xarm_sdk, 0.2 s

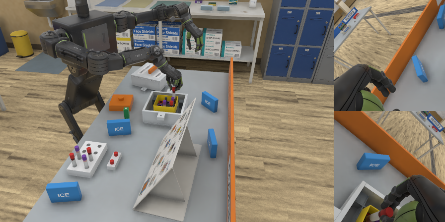R 509 158 156, 0 -2 -100, 88 47 -1, 9, tips 15 33 124, 24 56 126, 6 59 125, -10 42 56, -22 42 51. L 467 390 296, 0 0 -100, -100 0 0, 30, tips 15 -24 125, 23 -69 126, 6 -69 125, -10 -40 66, -22 -39 59. Base. Camera 1288 -823 865, -53 63 -57, 77 64 -1
right.set_servo_cartesian([509.0, 158.3, 155.5, -179.5, 1.3, 118.0])
right.set_gripper_position(83)
right.move_thumb(15.0, 33.3, 123.9)
right.move_index(23.5, 55.9, 125.6)
right.move_middle(6.2, 59.4, 125.4)
right.move_ring(-10.4, 42.5, 55.9)
right.move_little(-21.9, 41.8, 51.1)
left.set_servo_cartesian([467.4, 389.6, 295.9, 179.9, 0.1, -90.1])
left.set_gripper_position(264)
left.move_thumb(15.0, -24.3, 124.6)
left.move_index(23.4, -69.1, 125.9)
left.move_middle(5.9, -69.2, 125.3)
left.move_ring(-9.9, -40.0, 66.0)
left.move_little(-21.6, -39.4, 59.4)
base.move(0.0, 0.0, 0.0)

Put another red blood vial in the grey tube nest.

right.set_servo_cartesian([508.9, 158.6, 148.7, -179.5, 1.3, 118.0])
right.set_gripper_position(0)
right.move_thumb(16.1, 44.3, 120.6)
right.move_index(22.6, 50.7, 123.7)
right.move_middle(6.1, 53.2, 123.0)
right.move_ring(-10.2, 42.4, 55.9)
right.move_little(-21.3, 41.3, 51.5)
left.set_servo_cartesian([467.5, 389.5, 295.9, 179.9, 0.1, -90.1])
left.set_gripper_position(269)
left.move_thumb(15.1, -24.2, 124.6)
left.move_middle(5.8, -69.3, 125.2)
left.move_little(-21.7, -39.4, 59.0)
base.move(0.0, -0.1, 0.0)
